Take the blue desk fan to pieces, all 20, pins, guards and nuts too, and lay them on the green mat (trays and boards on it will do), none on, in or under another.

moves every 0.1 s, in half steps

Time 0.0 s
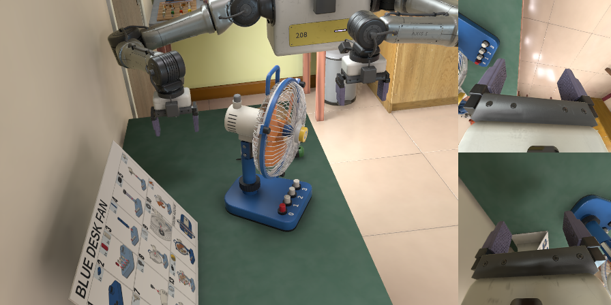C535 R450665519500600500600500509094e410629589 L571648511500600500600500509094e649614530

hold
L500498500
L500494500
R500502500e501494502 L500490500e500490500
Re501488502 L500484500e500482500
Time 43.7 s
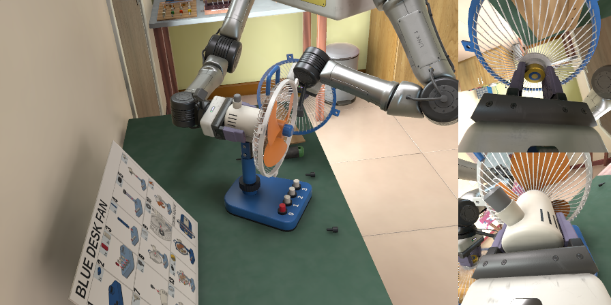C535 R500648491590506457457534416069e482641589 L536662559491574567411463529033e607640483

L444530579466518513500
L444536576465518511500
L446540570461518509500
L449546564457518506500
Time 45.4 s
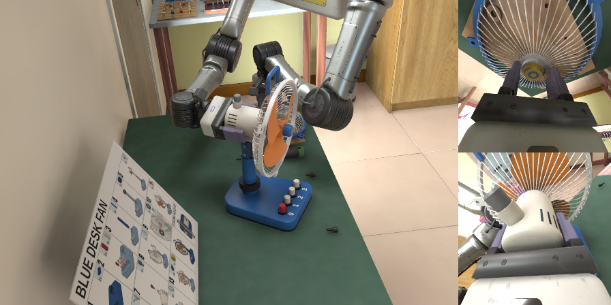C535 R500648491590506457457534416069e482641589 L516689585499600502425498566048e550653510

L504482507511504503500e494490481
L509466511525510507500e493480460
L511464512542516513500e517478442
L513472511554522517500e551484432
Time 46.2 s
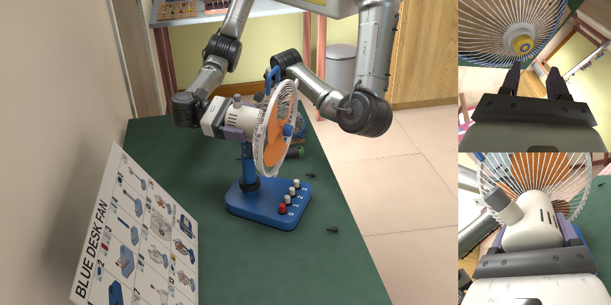C535 R500648491590506457457534416069e482641589 L522677588482576563450438561048e568647490

L525474488556510542500e589464438
L528474481554506545500
L530472476550502547500
L529472467544498549500
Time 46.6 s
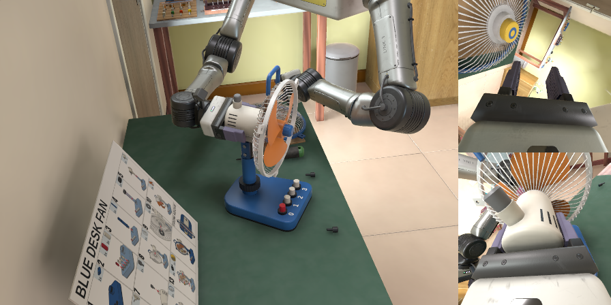C535 R500648491590506457457534416069e482641589 L528672584467540586477409534048e584638478

L530474455539490552500
L529474442535484556500
L532474424528476560500
L536472410521470564500
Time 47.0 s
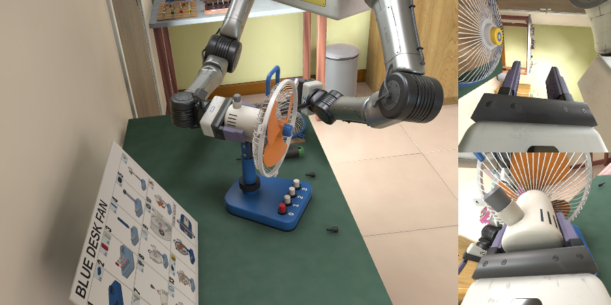C535 R500648491590506457457534416069e483641589 L533667573449507586509401514048e585625467

L539472395507464565500
L533472384492458562500
L524476378476454558500
L519478376462454554500
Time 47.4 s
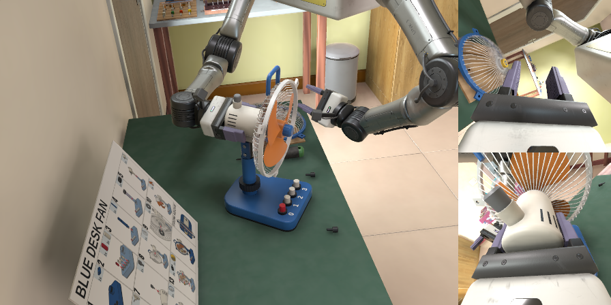C535 R500648491590506457457534416069e482641589 L541661546428482567549418531048e604616464

L512480376448454550500
L506480374438454549500
L502482374426458547500
L498482379416460546500
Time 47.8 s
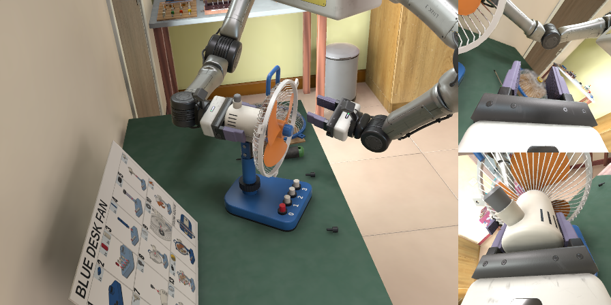C535 R500648491590506457457534416069e482641589 L542657520416483551554464576048e619604463

L496482389409464546500
L495484399406466545500
L493486407402472542500
L492486414399476542500
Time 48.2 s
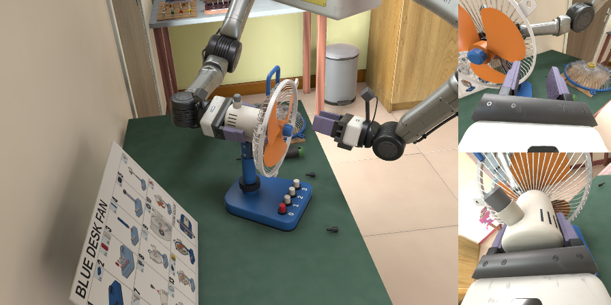C535 R500648491590506457457534416069e482641589 L541654499410487542535538586048e626594463

L492488426398480543500
L493490435398484543500
L493490444397488541500
L490490446398492540500
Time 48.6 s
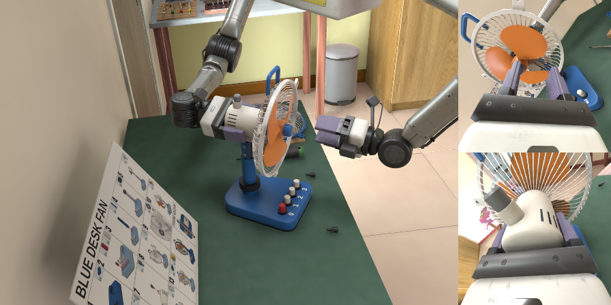C535 R500648491590506457457534416069e482641589 L539652486410490542506593536048e628590463

L482488441421496531500
L471484434447498521500
L460486454474498510500
L454490485
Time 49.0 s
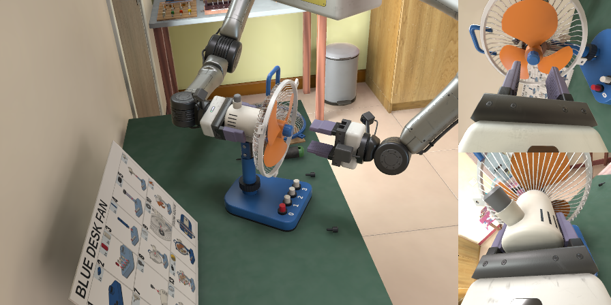C535 R500648491590506457457534416069e482641589 L534649475410492544493600503048e626589463

L468496505500500500500
L488498503
hold
hold
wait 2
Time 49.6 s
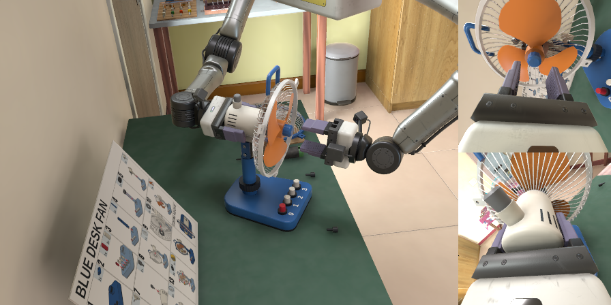C535 R500648491590506457457534416069e482641589 L530649476410492544493600503048e625591462

hold
L486498508
L472496516499500498500
L461496520
L463496519499498498460
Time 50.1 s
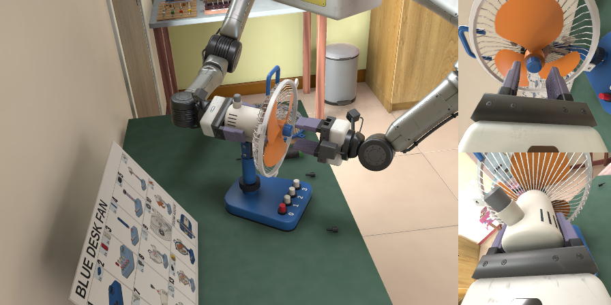C535 R500648491590506457457534416069e482641589 L526648478410493544494600503048e623593462

L470496515500498500460
L478498510500500500460
L489500504500500500460
hold
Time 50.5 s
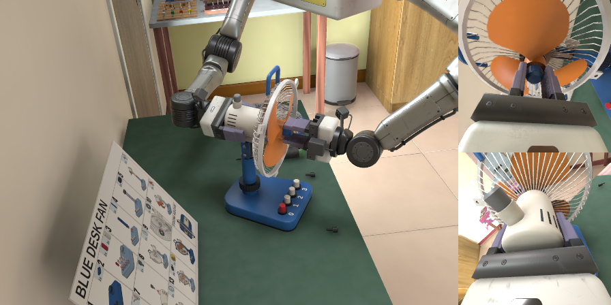C535 R500648491590506457457534416069e482641589 L520648481410493543494600503028e621595461

hold
hold
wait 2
L498500501537504481500e493494495
L498500501578506462500
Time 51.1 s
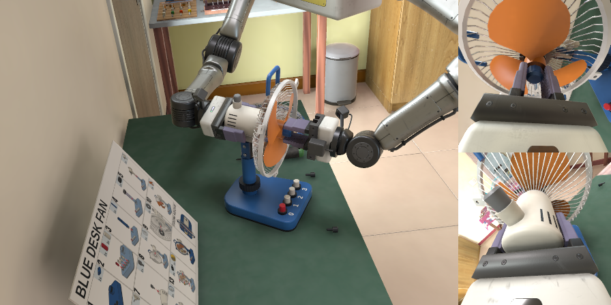C535 R500648491590506457457534416069e482641589 L520648480410493543498599512028e621594461

L498500501598508453500
L501502502599508452500
L498502501599508452500
L498502501601508451500
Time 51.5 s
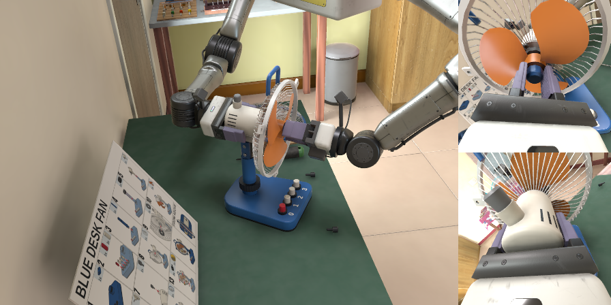C535 R500648491590506457457534416069e482641589 L520648480410493543529564571028e620593460

L498502501601508451500
L499502503601508451500
L499502503599508452500
L499502503599508452500
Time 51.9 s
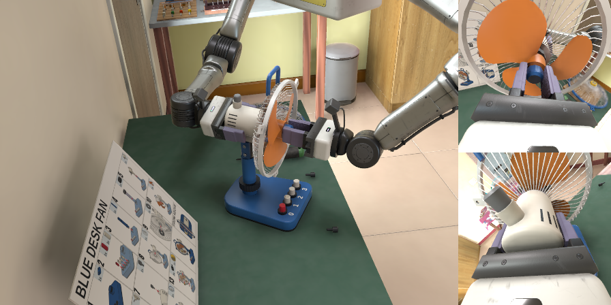C535 R500648491590506457457534416069e482641589 L520648480410493543544490589028e619592460

L498502501601508451500
L498502501601508451500
L499502503601508451500e490492494
L499502503599508452500
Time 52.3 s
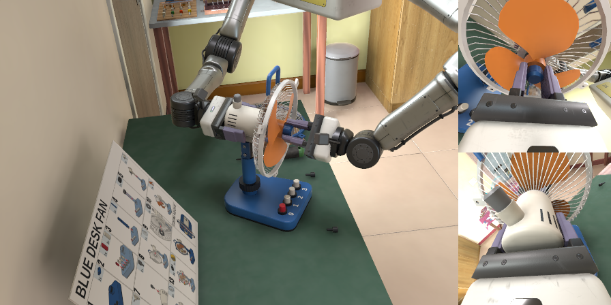C535 R500648491590506457457534416069e482641589 L520648480410493543535428561028e618591459

L499502503599508452500
L499500503599508452500
L499500503601508451500
L498500501601508451500
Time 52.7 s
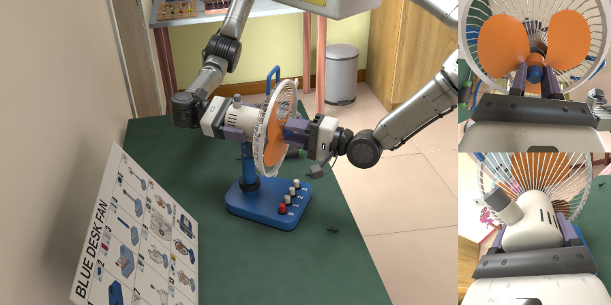C535 R500648491590506457458534416069e482641589 L520648480410493543501401486028e617590459

L500500500599508452500
L500500500598508453510
L500500500592508456500
L500500500581506460500
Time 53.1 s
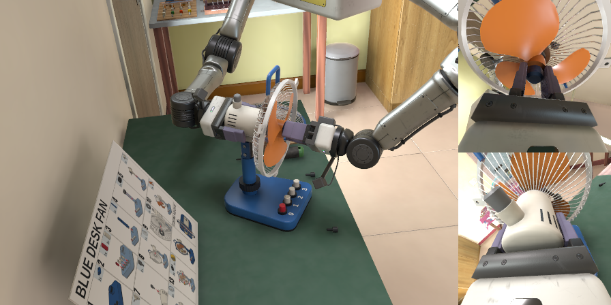C535 R500648491590506457458534416069e482641589 L520648480410493543470438427028e616590458

L500500500551504476500
L500500500520502491500
hold
hold
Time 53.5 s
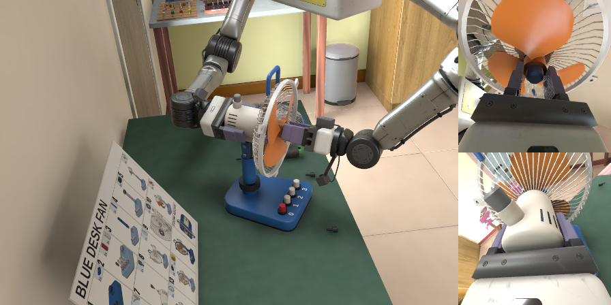C535 R500648491590506457457534416069e482641589 L520648480410493543463460416038e615589458

hold
hold
L500500500458496519500
L500500500418494538500
L500500500398492547500e503498501
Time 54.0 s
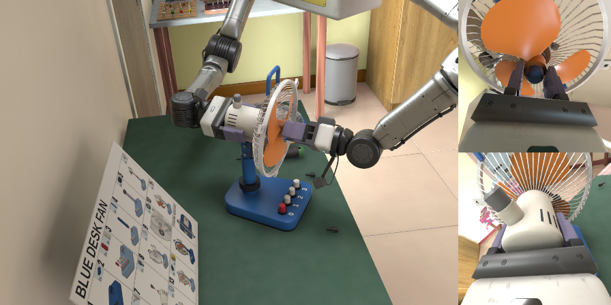C535 R500648491590506457457534416069e482641589 L520648480410493543475427437038e616590458

L500500500395492551500
L500500500394492552500
L500502500394492549500
L500500500394492549500
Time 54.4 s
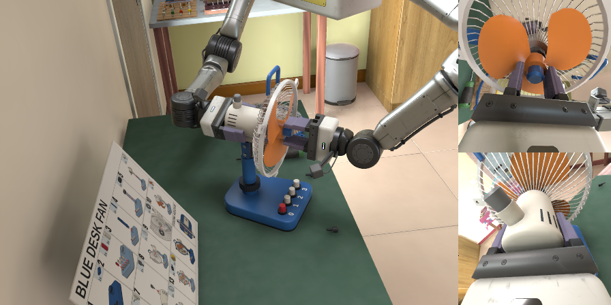C535 R500648491590506457457534416069e482641589 L520648480410494543510401506038e617590459

L500498500395492551500
L500498500394492552500
L500500500393492550500
L500500500393492550500
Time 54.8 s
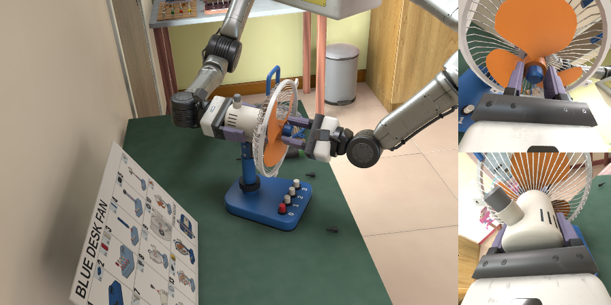C535 R500648491590506457457534416069e482641589 L520648480410494543539442572038e618591459

L500500500394492552500
L500500500394492552500
L500500500394492549500
L500500500394490549500
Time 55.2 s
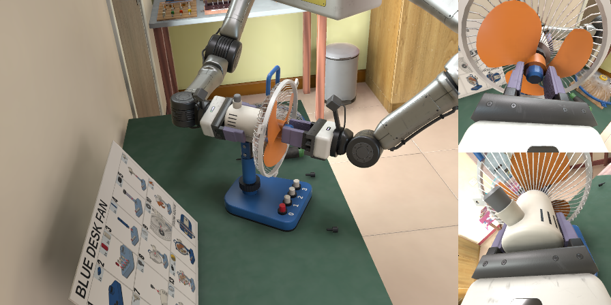C535 R500648491590506457457534416069e482641589 L520648480410494543541522589038e619593460

L501500502394492552500e500500500
L501502502395492551500
L499500498395492551500
L500500500394492549500
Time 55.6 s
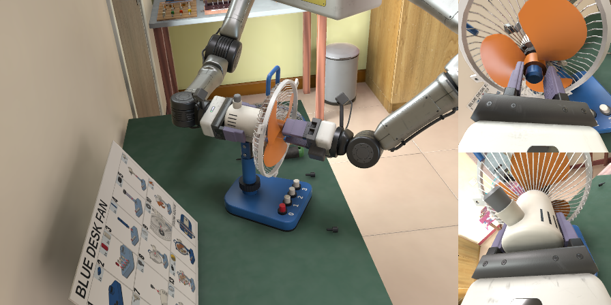C535 R500648491590506457457534416069e482641589 L520648480410493543519582554038e620593460

L500500500393492550500
L500500500393492550500
L500500500393492550500
L500500500394492552500
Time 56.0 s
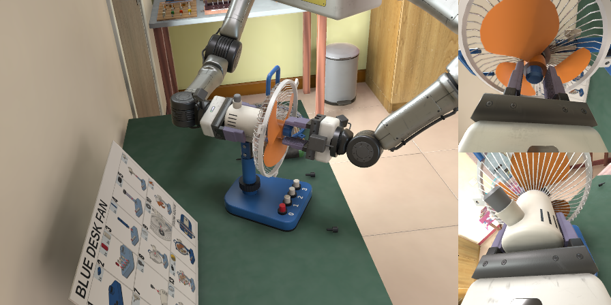C535 R500648491590506457457534416069e482641589 L520648480410493543484597481038e621594461

L500500500395492551462
L500500500402492547500
L500500500413492541500
L500500500445496525500
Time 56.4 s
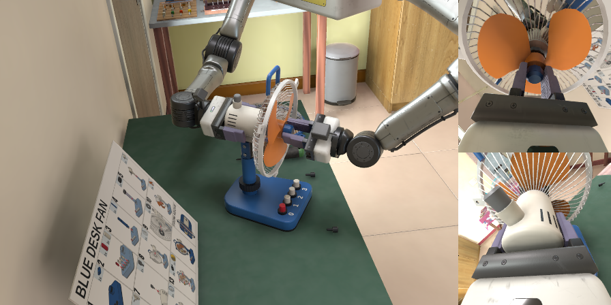C535 R500648491590506457457534416069e482641589 L520648480410493543459546421027e622596462

hold
L501500502497500502500
hold
hold
R500500500
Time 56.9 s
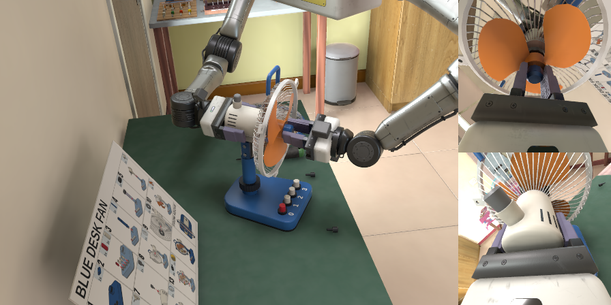C535 R500648491590506457457534416069e482641589 L520648480410493543458542420027e622596462

hold
hold
L500500500542504481500
L500500500581506460500
L500500500601508451500
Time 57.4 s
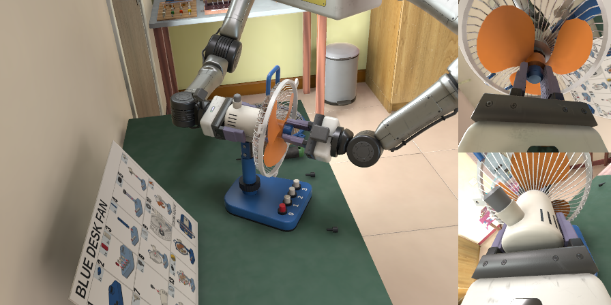C535 R500648491590506457458534416069e482641589 L520648481410493543467575443027e622595462

L500500500606508451500e492490493
L500500500606508451500
L500500500605508449500
L500500500606508451500
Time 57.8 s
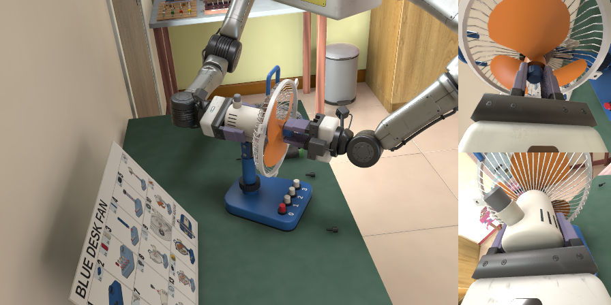C535 R500648491590506457457534416069e482641589 L520648481410493543499599514027e621594461

L500500500607508450500
L500500500606508451500
L500500500605508449500
L500500500605508449500
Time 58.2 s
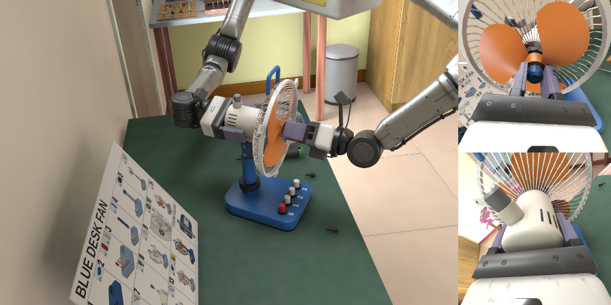C535 R500648491590506457457534416069e482641589 L520648480410493543532557576027e620593460

L500500500607508450500
L500500500607508450500
L500500500606508448500
L500500500605508449500
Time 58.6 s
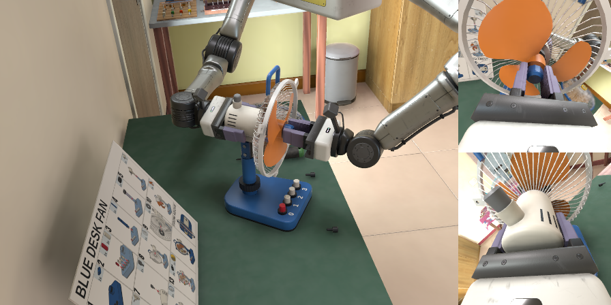C535 R500648491590506457457534416069e482641589 L521648480410493543543476587027e619592460

L500500500605508449500
L500500500605508449500e490492494
L500500500605508449500
L500500500605508449500
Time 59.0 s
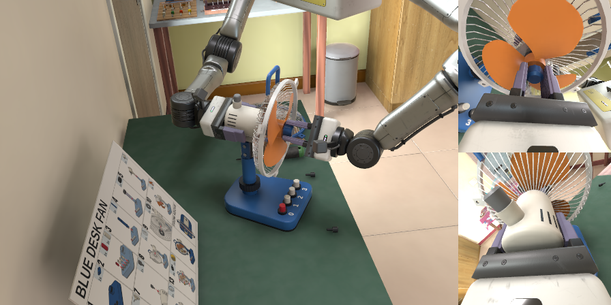C535 R500648491590506457457534416069e482641589 L521648480410493543530418548027e618591459

L500502500606508448500
L500502500605508449500
L500500500605508449500
L500500500606508448500
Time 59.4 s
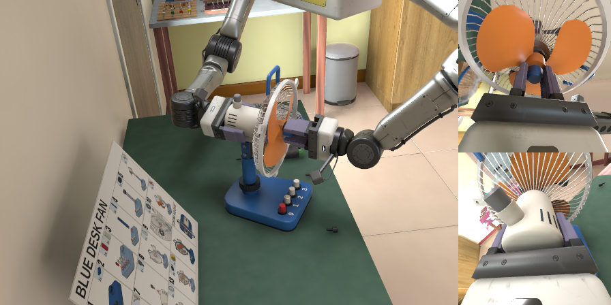C535 R500648491590506457457534416069e482641589 L521648480410493543491406466027e617590459

L500500500605508449511
L500500500598508453500
L500500500585508458500
L500500500554504474500
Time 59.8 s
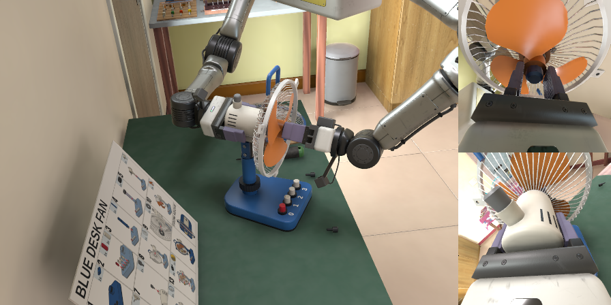C535 R500648491590506457457534416069e482641589 L521648480410493543465453419038e616589458

hold
L500500500503500498500
hold
L500500500
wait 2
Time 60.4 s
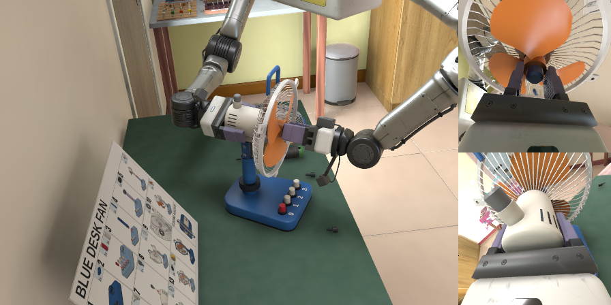C535 R500648491590506457457534416069e482641589 L521648480410493543464457417038e616589458

L500500500460498518500
L500500500419494540500
L500500500399492549500e500500500
L500500500397492550500
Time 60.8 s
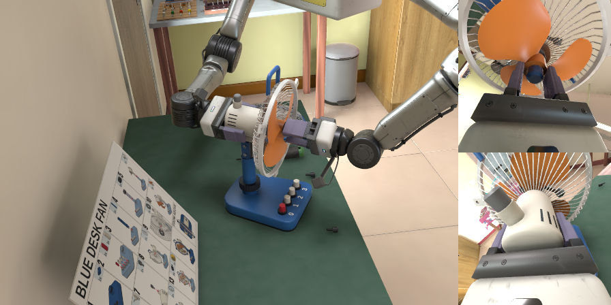C535 R500648491590506457457534416069e482641589 L521648480410493543484413453038e616590458

L500500500394492549500
L501500502393490550500
L501500502395492551500
L500500500395492551500
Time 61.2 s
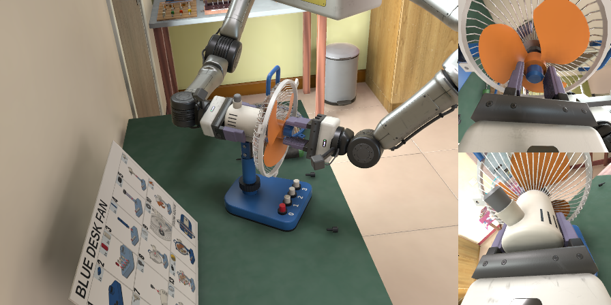C535 R500648491590506457457534416069e482641589 L521648480410493543520406527038e617590459

L500500500395492551500
L501500502394492549500
L500500500394492549500
L502500499395492551500
